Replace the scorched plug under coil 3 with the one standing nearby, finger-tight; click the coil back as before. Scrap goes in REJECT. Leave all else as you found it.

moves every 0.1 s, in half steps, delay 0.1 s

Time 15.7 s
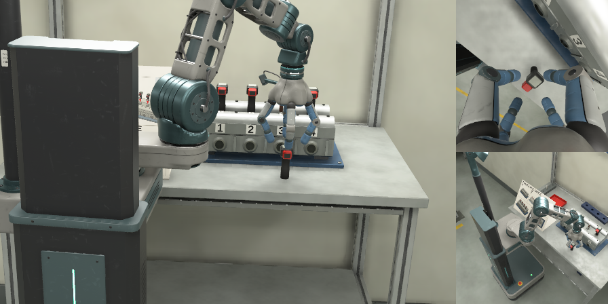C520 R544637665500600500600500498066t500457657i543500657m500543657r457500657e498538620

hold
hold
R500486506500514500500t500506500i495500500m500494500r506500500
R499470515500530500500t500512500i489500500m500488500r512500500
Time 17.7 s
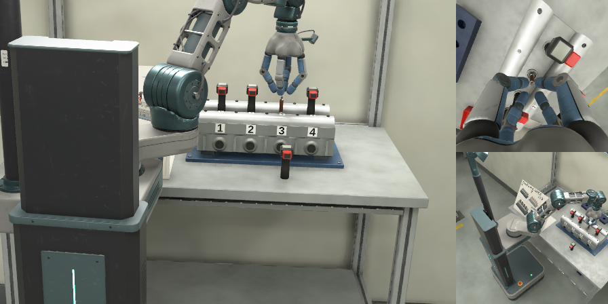C520 R543618715499600500471499404023t500479658i521500658m500521657r479500657e499547659

R499538498
R499528498500504500500
R498516501
hold
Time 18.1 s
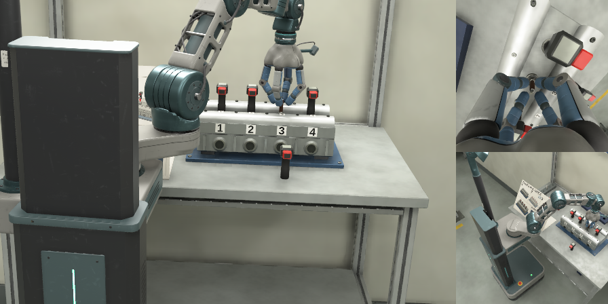C520 R543626715500600500464500407023t500479658i521500658m500521657r479500657e500548659

hold
hold
Rt500505500i495500500m500495500r505500500
hold
Rt500505500i495500500m500495500r505500500
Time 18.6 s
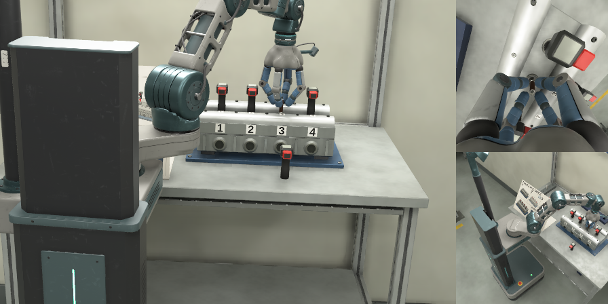C520 R543626715500600500464500407021t500480658i521500658m500520658r480500657e500548659

Rt500506500i495500500m500495500r505500500
Rt500505500i495500500m500495500r505500500
Rt500506500i495500500m500495500r505500500
R500500500t500500499i499500500m500494500r505500500
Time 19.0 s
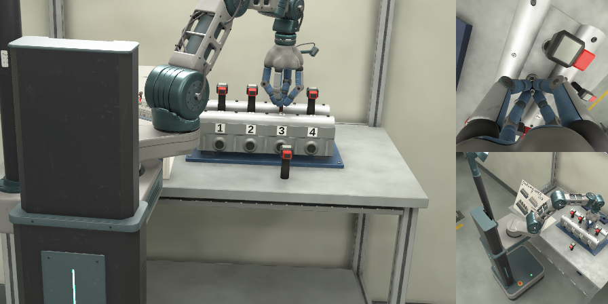C520 R543626715500600500464500407008t500487658i515500658m500514658r486500658e500548659

Rt500500499m500499499r506500500
Rt500509496i488500494m500489494r510500495
Rt500521489i472500482m500474482r525500483
Rt500525485i465500475m500466476r532500475
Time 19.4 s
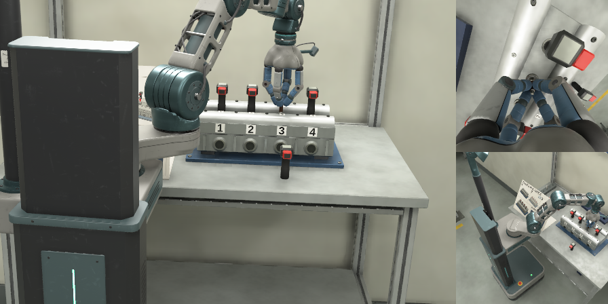C520 R543626715500600500464500407006t500487658i514500658m500512658r489500659e500548659

Rm500467476
R502500499500496500500
R502500499500492500500
R502498499500488500500t500524484i465500474m500466474r533500474
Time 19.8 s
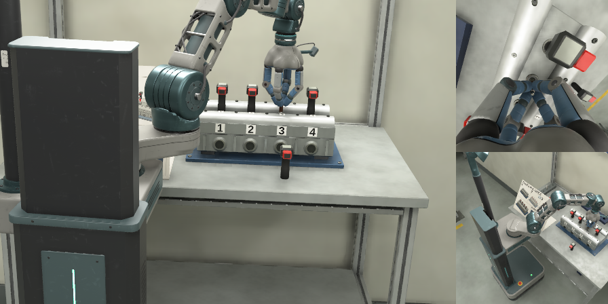C520 R543626715500600500466500406003t500489657i512500657m500511657r490500657e500549659

R502500499500476500500t500527481i461500469m500462469r536500469
R502500499500442500500t500529479i458500465m500459465r540500465
R502498499500408500500t500530478i457500463m500457463r541500463
R502498499500392500500m500457462
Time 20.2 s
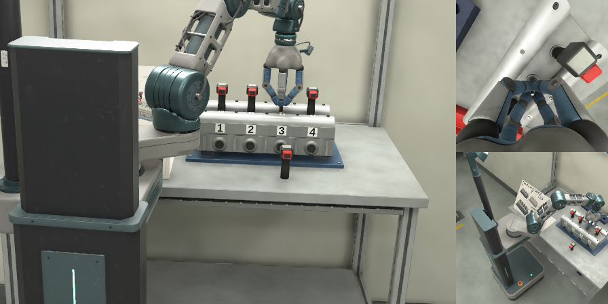C520 R543626715500600499496499400003t500489657i512500657m500511657r490500657e500549659

R502498499502390499500
R503498501502390499500
R503498501500388500500e510508492
R503498501500388500500
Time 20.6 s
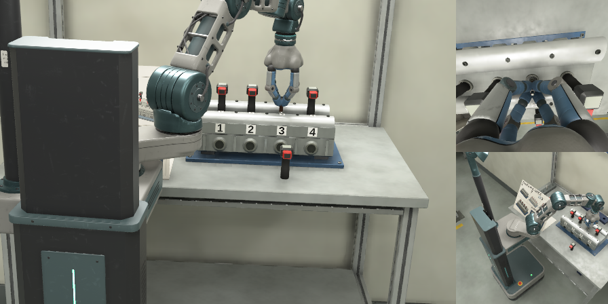C520 R543626715500600500570500429002t500489657i512500657m500511657r490500657e501549657

R503498501500388500500
R501498502500390500500
R501498502500390500500
R501498502500388500500e508512493
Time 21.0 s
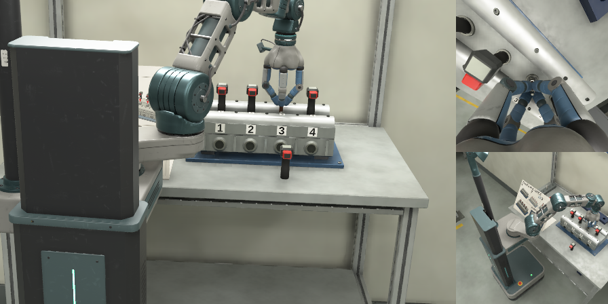C520 R543626715500600500600500502002t500489657i512500657m500511657r490500657e503550656

R501498502500388500500
R501498502501390502500
R501500502500390500500
R501500502500390500500
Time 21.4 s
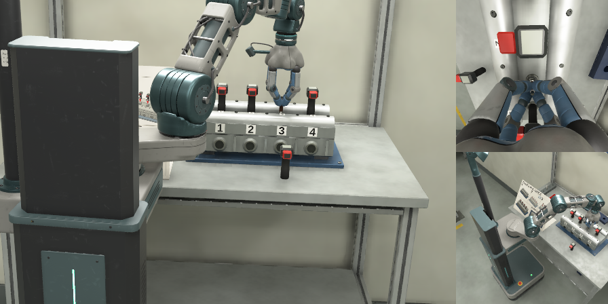C520 R543626715500600500566500575002t500489657i512500657m500511657r490500657e504552655

R499498503500390500500
R499500503500390500500
R498500501500390500500e505512496
R498500501500390500500
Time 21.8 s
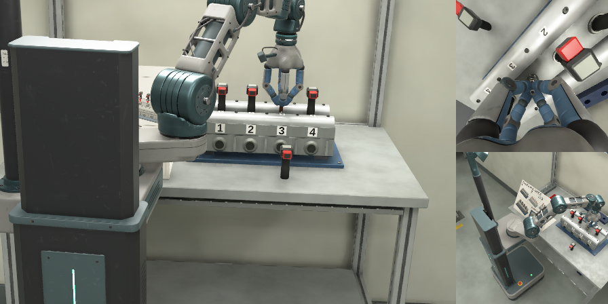C520 R543626715500600500490500600002t500489657i512500657m500511657r490500657e505553655

R498500501500390500500
R498500501500390500500
R498500501500390500500
R498500501500390500500
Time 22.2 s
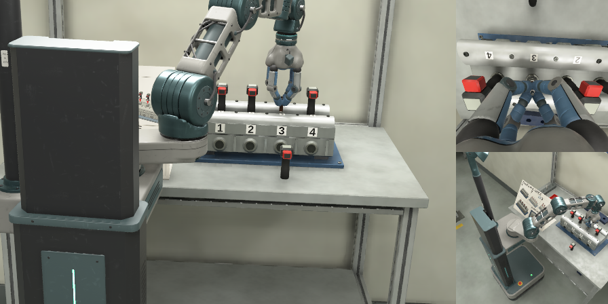C520 R543626715500600500421500561002t500489657i512500657m500511657r490500657e506555654

R500500500500390500500
R499500498500390500500e503510495
R499500498502398499500
R499500498502436499500
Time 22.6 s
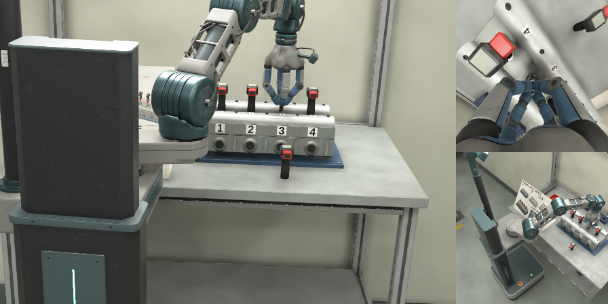C520 R543626716500600500401499484002t500489657i512500657m500511657r490500657e506556654

R500500500500476500500t500529479i457500462m501458462r541500462
hold
Rt501525483i462500470m501463470r536500469
Rt500517490i473500482m501473482r526500482
Rt500506497i490500495m500490495r509500495
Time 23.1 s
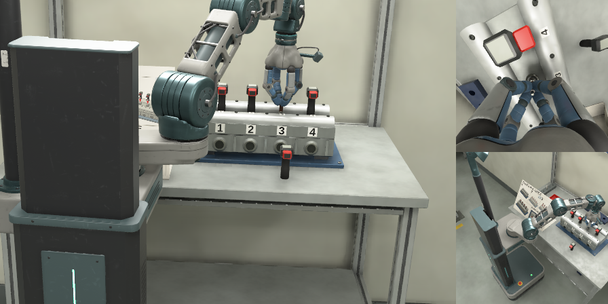C520 R543626716500600500406500465003t500489657i512500657m500511657r490500657e506557654

Rt500499500i501500500m500501500r499500500
Rt500497500i503500500m500503500r497500500
Rt500496499i505500499m500505499r496500499
Rt500494499i506500499m500506499r493500499
Rt500495500i504500500r494500500
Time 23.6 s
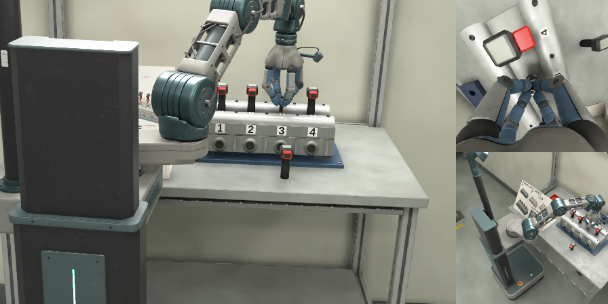C520 R543626715499600500406500466011t500485657i516500657m500515657r486500657e506557654

hold
R500498500500508500500m500501500r499500500
R500496500500544500500
R500492500500584500500
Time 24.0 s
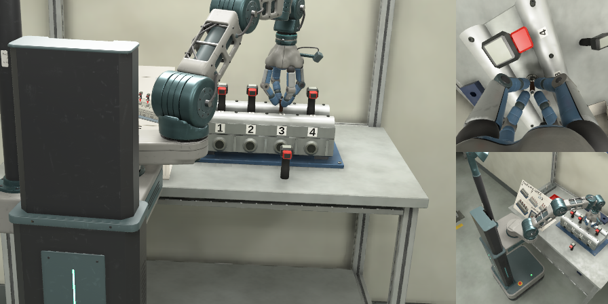C520 R543626715499600500404499472019t500481657i519500658m500519657r481500657e506557654

R500492500499604498500i499500500e494494502
R500494500499606498500e496500501
R500496500500606500500
R500498500501608502500
